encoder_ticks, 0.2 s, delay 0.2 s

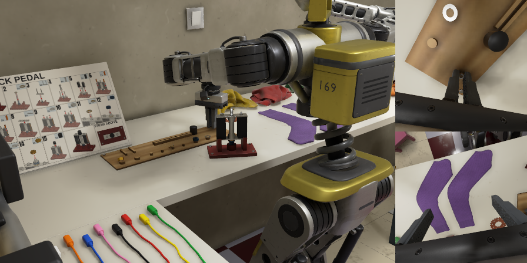R joints 100 79 -79 132 -74 104 -124, 300 -291 1052, 0 0 -100, 0 100 0, 110. L joints 78 3 -95 60 82 -80 -7, 507 -14 844, 0 0 -100, 91 41 0, 9. Torso joints 415. Base. Camera -619 805 1347, 78 -52 -36, -57 -82 -3
3189,2942,1146,3550,1203,3229,633,110,2938,2081,972,2734,2982,1141,1963,9,415,0,0,2048

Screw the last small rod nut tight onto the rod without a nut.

3189,2941,1147,3550,1204,3230,634,110,2975,2172,989,2965,2988,1092,2441,0,415,0,0,2048
